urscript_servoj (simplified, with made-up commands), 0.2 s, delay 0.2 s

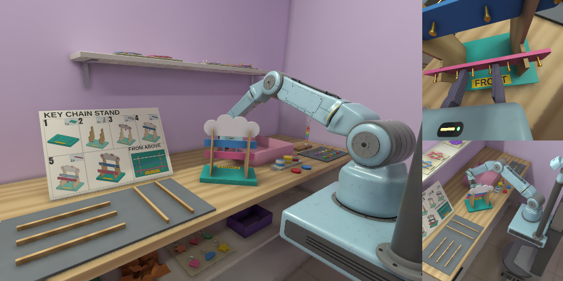R joints 14 66 14 68 -17 117 -6, 583 39 868, -62 60 -51, 70 72 0, 44. Torso joints 509. Base. Camera -99 691 1151, 74 -62 -24, -64 -77 3
servoj([0.2426, 1.1443, 0.2469, 1.1904, -0.2899, 2.0425, -0.0983])
rq_move(99)
set_torso([0.509])
set_base([0.000, 0.000, 0.0000])

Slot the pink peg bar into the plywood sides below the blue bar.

servoj([0.2433, 1.1438, 0.2473, 1.1913, -0.2886, 2.0407, -0.0989])
rq_move(89)
set_base([0.000, 0.000, -0.0001])
